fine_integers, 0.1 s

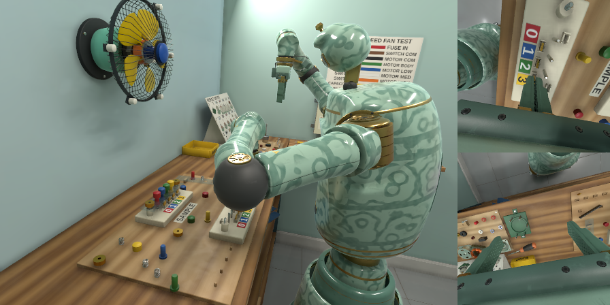R 333 -250 322, 0 0 -100, 0 100 0, 110. L 380 172 66, 1 0 -100, 100 -1 1, 2. Base. Camera 250 873 426, 23 -93 -30, -96 -26 6
33271,-25048,32183,-27,-31399,-12,11000,37954,17218,6638,22262,22082,106,194,0,0,0

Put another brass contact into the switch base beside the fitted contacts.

33261,-25071,32186,-27,-31403,-13,11000,38071,17210,6134,22217,22131,100,0,23,-10,-6
